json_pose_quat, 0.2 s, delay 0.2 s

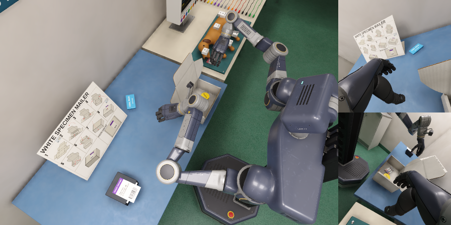R 431 -457 980, 0 10 -99, -3 99 10, 71, tips 15 4 125, 21 89 125, 4 90 125, -13 89 122, -27 92 108. L 519 16 989, 11 -13 -98, -89 -46 -4, 74, tips 15 -2 125, 21 -92 125, 4 -91 126, -12 -92 122, -27 -93 108. Base. Camera 279 459 1923, 23 -42 -88, -88 -47 0
{"right": {"position": [0.431, -0.457, 0.980], "rotation": [0.000, 0.015, -0.999, -0.051], "gripper": 0.071, "thumb": [0.015, 0.004, 0.125], "index": [0.021, 0.089, 0.125], "middle": [0.004, 0.090, 0.125], "ring": [-0.013, 0.089, 0.122], "little": [-0.027, 0.092, 0.108]}, "left": {"position": [0.519, 0.016, 0.989], "rotation": [0.027, 0.849, -0.521, 0.083], "gripper": 0.074, "thumb": [0.015, -0.002, 0.125], "index": [0.021, -0.092, 0.125], "middle": [0.004, -0.091, 0.126], "ring": [-0.012, -0.092, 0.122], "little": [-0.027, -0.093, 0.108]}, "base": [0.000, 0.000, 0.000]}

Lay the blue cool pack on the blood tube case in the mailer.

{"right": {"position": [0.431, -0.458, 0.980], "rotation": [0.001, 0.015, -0.999, -0.051], "gripper": 0.070, "index": [0.021, 0.090, 0.126], "ring": [-0.013, 0.090, 0.122], "little": [-0.027, 0.091, 0.108]}, "left": {"position": [0.593, 0.070, 0.948], "rotation": [0.016, 0.929, -0.369, 0.024], "gripper": 0.075, "index": [0.021, -0.091, 0.125], "little": [-0.027, -0.093, 0.107]}}
